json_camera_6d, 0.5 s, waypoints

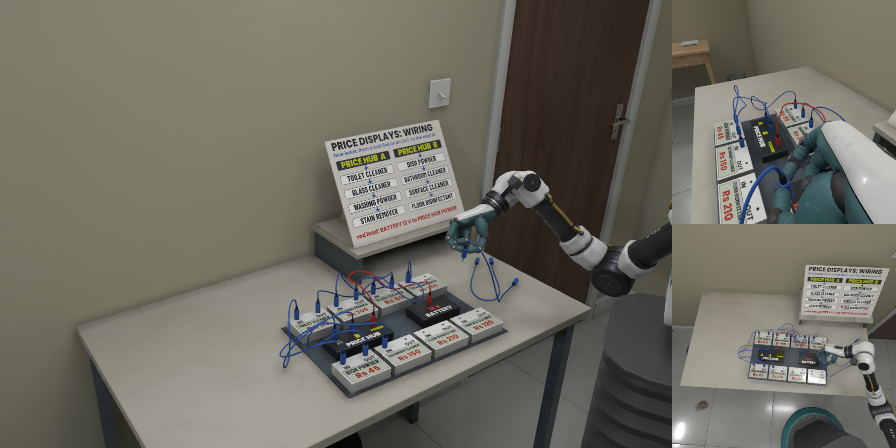R 306 73 1538, -16 95 -25, -99 -15 4, 2, tips 18 34 106, 18 57 108, 7 45 63, -10 43 56, -22 42 51. Base. Camera 899, 2 -91 -42
{"arm": {"position": [0.306, 0.073, 1.538], "rotation": [0.003, -0.257, -0.966, -0.988, -0.153, 0.038], "gripper": 0.002, "thumb": [0.018, 0.034, 0.106], "index": [0.018, 0.057, 0.108], "middle": [0.007, 0.045, 0.063], "ring": [-0.010, 0.043, 0.056], "little": [-0.022, 0.042, 0.051]}, "base": [0.000, 0.000, 0.000]}

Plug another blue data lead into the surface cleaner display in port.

{"arm": {"position": [0.299, 0.180, 1.543], "rotation": [-0.016, -0.360, -0.933, -0.985, -0.153, 0.076], "gripper": 0.000, "thumb": [0.018, 0.040, 0.103], "index": [0.019, 0.051, 0.105], "middle": [0.007, 0.045, 0.063], "ring": [-0.010, 0.044, 0.055], "little": [-0.021, 0.041, 0.052]}, "base": [0.000, 0.000, 0.000]}
